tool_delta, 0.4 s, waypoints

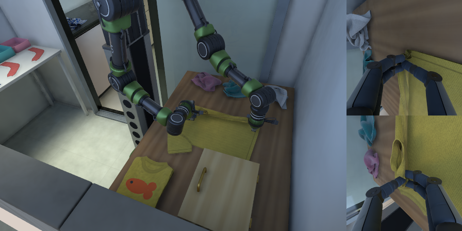R 50 756 810, 35 70 63, -17 70 -69, 0, tips 0 -5 142, 12 7 144, -12 7 144. L 350 772 724, 30 78 55, -38 63 -68, 0, tips 0 3 140, 12 -7 144, -12 -6 144. Base. Camera 813, -5 69 72, 100 7 0

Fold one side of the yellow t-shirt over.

R496519501501500500500t500516491i500486494m500488494 L500508500507500500500t500487493i500512494m500512494 B500500500
